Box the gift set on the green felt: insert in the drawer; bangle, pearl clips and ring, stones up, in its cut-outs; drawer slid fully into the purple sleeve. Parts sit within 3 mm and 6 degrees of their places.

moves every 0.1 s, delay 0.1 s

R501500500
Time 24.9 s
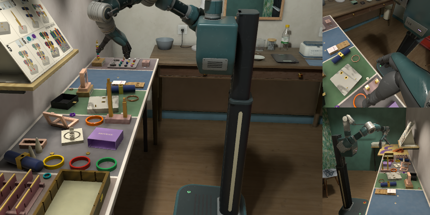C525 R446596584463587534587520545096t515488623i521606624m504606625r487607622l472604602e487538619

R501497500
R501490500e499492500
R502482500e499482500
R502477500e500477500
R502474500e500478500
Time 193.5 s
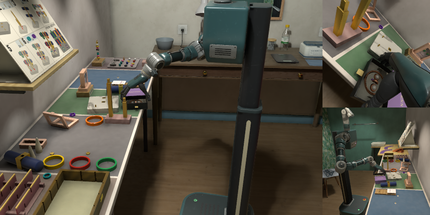C525 R466671626501600501401501486096t516479618i521613620m504611623r488611619l473603603e553619684

R501488499t499499499l499508494
Rl499505496
hold
hold
Rt500500501i499499501m500499500
Rt500502502i498497502m500483502r499491503
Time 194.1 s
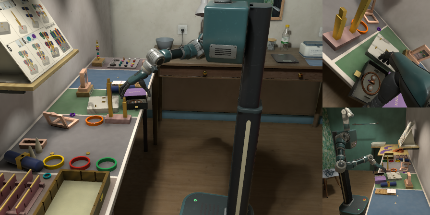C525 R467667626501600501401502486096t515477617i521617618m504617619r488617615l472611597e552618685

Rt500506504i496493504m500448491r499459502l501481509
Rt500510505i495491505m501434467r501434481l505445503
Rt500509504i496492504m502451458r503437457l507430476
Rm502478469r502465456l505451454
Rm501495487r501490470l502482464
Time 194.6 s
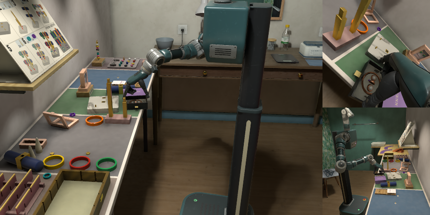C525 R467667626501600501401502486075t515487623i516607623m505547584r489544587l478545589e552618685

Rm500498494r501499491
Rm500499496r500500498l501500497
R500499499500498500500t500510501i500495501m500499497r500500497l500501496
R500499500501494500500t500516502i500489502r500500496
R499500500502490500500t500515501i500489501
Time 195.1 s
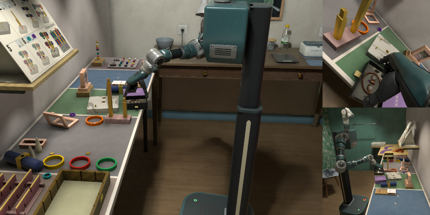C525 R466667626501600501401502483064t515494624i515602625m506543575r490540568l479539561e552618685

R499500500502486501500t500512500i500487500
R499500501503484501500t500511500i500489500
R499500502503484501500t500513500i500488500
R499500501503484502500t500513500i500488500
R499501501503483502500t500510500i500488500
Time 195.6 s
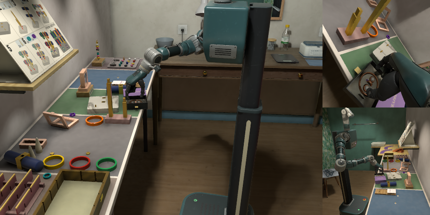C525 R465667627499600506410502457033t515515625i515582625m506543574r490540566l478539560e550613688

R499502501503483501500t500508500i500488500
R499501502503483502500t500501500i500495500
R500501502503484502500t501508498i501490498m500500499r500500499l501500499
R500501501502484502500t500501500i500498500m500501500r500501500l501500500
R499502501502484502500t499503500i499497500r500501500
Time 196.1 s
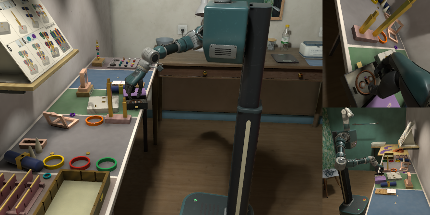C525 R464668629494599510425502434018t515524624i516569625m506543574r490540566l479539560e548607692

R499502501502484502500t500505499i500495499r500500499
R499502501502486502500t501520494i502481494m500500497r500500497l500500498e495490504
R500502501501488502500t500502500i500498500m500499500r500499500l500499500
R500501501501491501500t501507499i501494499m500500499r500500499l500500499
R500500500501493501500t499490503i498511503m500500502r500500502l500500501
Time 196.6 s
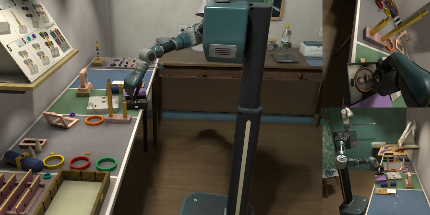C525 R463669630487599510447502415000t515535622i516558623m506543573r490540565l479539559e545603693

R501500499501495501500
hold
hold
hold
R503501497503497500500
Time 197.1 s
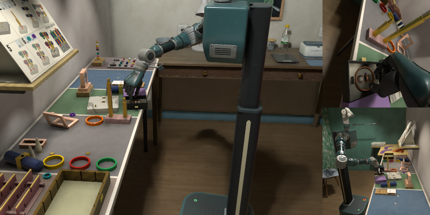C525 R463669630486598510452502412012t515528624i515566625m506544574r490540566l479539559e545602694

R505501496506493500500
R507501495508490500500
R507501495510488500500
R508502495509489500500
R507501496508491500500
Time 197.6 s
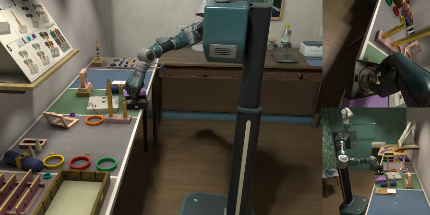C525 R466670629483597520467514406012t515528624i515566625m506544574r490540566l479539559e542602693

R505500497506493500500
R504500497504495500500
hold
R501500498501499500500
hold
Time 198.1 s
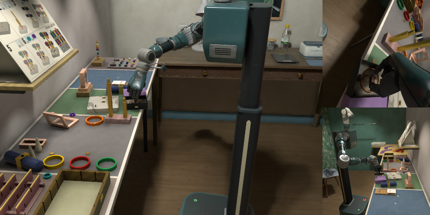C525 R468670628481595526476521405012t515528624i515566625m506544574r490540566l479539559e540602692

hold
R501504500
R501507500
R501506500
R500502499
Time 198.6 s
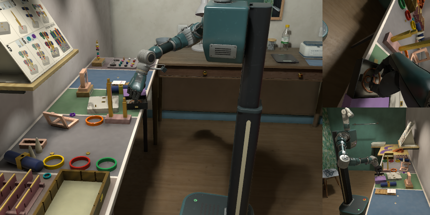C525 R468672629481595526477521405012t515528624i515566625m506544574r490540566l479539559e540603692

hold
hold
R501500500
R501499502499500500500i500501501
R501498503
R501497503
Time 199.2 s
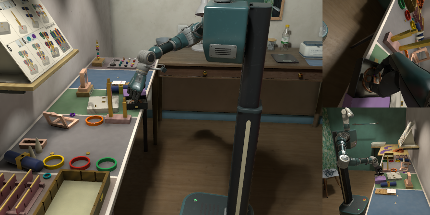C525 R468672629481595525477520405012t515528624i515567626m506544574r490540566l479539559e540603692

R500495502
R500495502
R500495502i500499499
R500495501
Ri500499499
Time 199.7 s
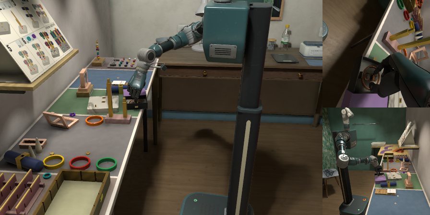C525 R468670631481595525477520405013t515527624i515567625m506544574r490540566l479539559e541601693

hold
hold
hold
R499497498498502500500
R497495497496506500500
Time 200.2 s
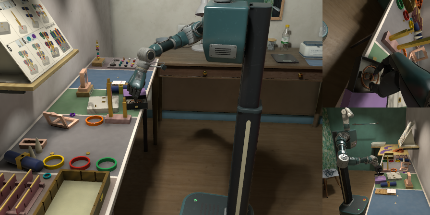C525 R467670631481595525476520405012t515527624i515566625m506544574r490540566l479539559e541601693

R495497498493509500500
R494500499491510500500
R494501500491511500500
R495500499492510500500
R496500499493508500500
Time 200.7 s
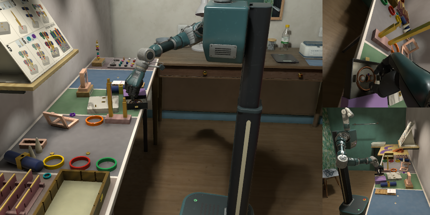C525 R464669630485598514460507409012t515527624i515566625m506544574r490540566l479539559e543602693

R497501499495506500500
R498500499498504500500
hold
R501499498500500500500
hold
R502500499
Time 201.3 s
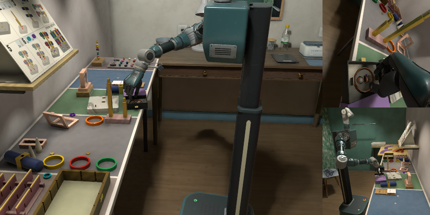C525 R463669630486599509453501412012t515527624i515566625m506544574r490540566l479539559e544603693

R507503498
R512506497
R514507496
R513507498
R508504502
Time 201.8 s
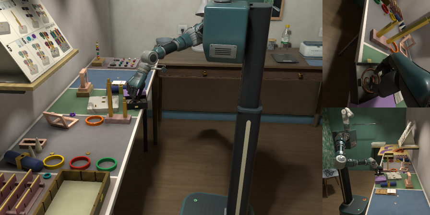C525 R468672629486599509453501412012t515527624i515566625m506544574r490540566l479539559e547603694

R502501505
R499498504
R500498503
hold
R500499501i499500501
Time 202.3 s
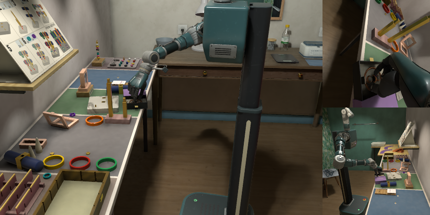C525 R469672632486599509453501412012t515528624i515566625m506544574r490540566l479539559e549602695

hold
hold
R501500499
Ri500499500
hold
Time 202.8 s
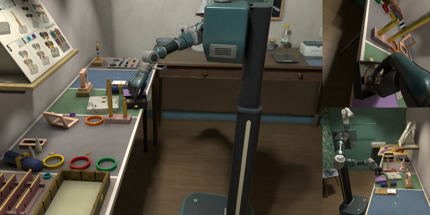C525 R468672632486599509453501412013t515528624i515567626m506544574r490540566l479539559e549602695

hold
Ri500499499
hold
hold
hold
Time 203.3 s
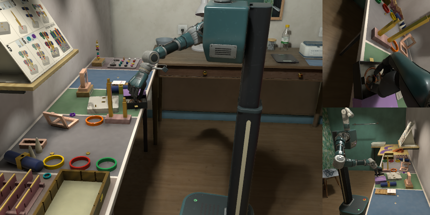C525 R468672632486599509453501412012t515528624i515566625m506544574r490540566l479539559e549602695

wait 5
Ri500501500
hold
hold
R501499498
R501499499
R501499501
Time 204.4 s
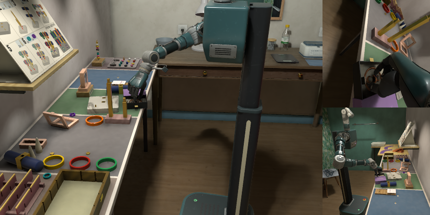C525 R469672632486599509453501412012t515528624i515566625m506544574r490540566l479539559e549602695

R500499501
R500499500
Ri500499500
hold
hold
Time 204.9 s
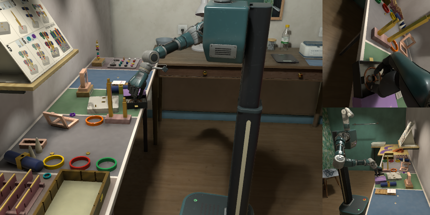C525 R468672633486599509453501412013t515528624i515567625m506544574r490540566l479539559e549602695

hold
hold
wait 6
Ri499500501
hold
hold
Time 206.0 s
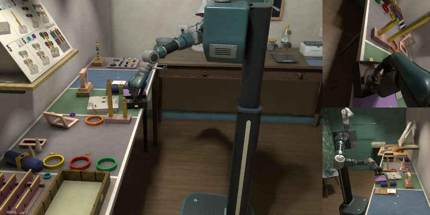C525 R468672633486599509453501412013t515528624i515567626m506544574r490540566l479539559e549601695

Ri500499500
Ri500499499
hold
Ri500499499
hold
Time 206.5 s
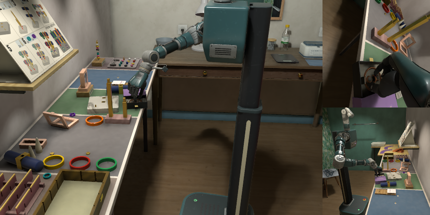C525 R468672633486599509453501412012t515528624i515566625m506544574r490540566l479539559e549601695

hold
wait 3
R501499498i500501500
hold
R501499499
R501499501
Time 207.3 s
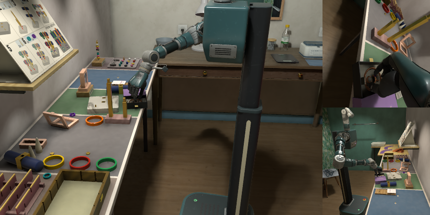C525 R469672633486599509453501412012t515528624i515566625m506544574r490540566l479539559e549602695

R500499501
R500499500
hold
hold
hold
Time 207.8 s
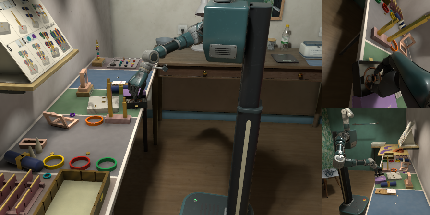C525 R468672633486599509453501412012t515528624i515566625m506544574r490540566l479539559e549601695

hold
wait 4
Ri500500501
hold
hold
Ri500499500
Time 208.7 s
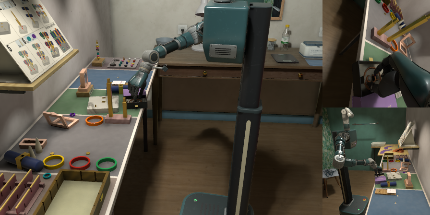C525 R468672633486599509453501412013t515528624i515567626m506544574r490540566l479539559e549601695

hold
hold
Ri499499499
hold
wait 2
Ri500499500
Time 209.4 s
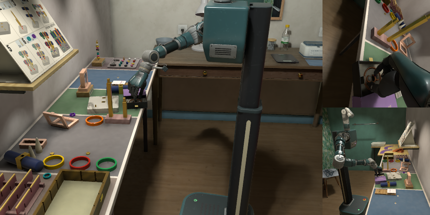C525 R468672633486599509453501412012t515528624i515566625m506544574r490540566l479539559e549601695

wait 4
Ri500500499
hold
Ri500501500
hold
hold
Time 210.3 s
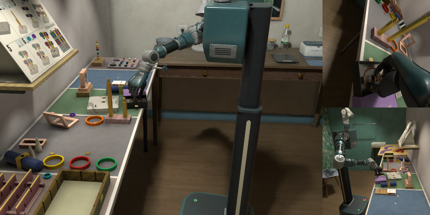C525 R468672633486599509453501412012t515528624i515566625m506544574r490540566l479539559e549601695

hold
hold
hold
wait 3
R501500498
R501500497
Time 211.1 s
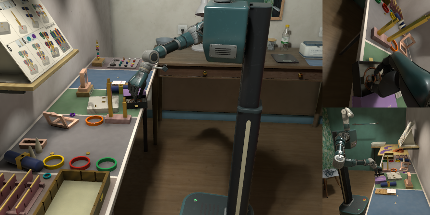C525 R468672633486599509453501412012t515528624i515566625m506544574r490540566l479539559e549601695

R501499499
R501498502
hold
hold
hold
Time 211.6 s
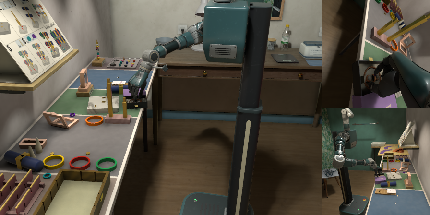C525 R469671634486599509453501412012t515528624i515566625m506544574r490540566l479539559e550601696

hold
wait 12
Ri499499501
hold
Ri500499500
hold
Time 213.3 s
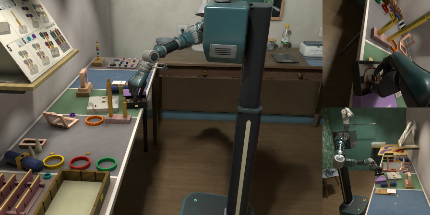C525 R469671634486599509453501412013t515528624i515567626m506544574r490540566l479539559e550601696

R500500499
hold
hold
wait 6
Ri500501499
hold
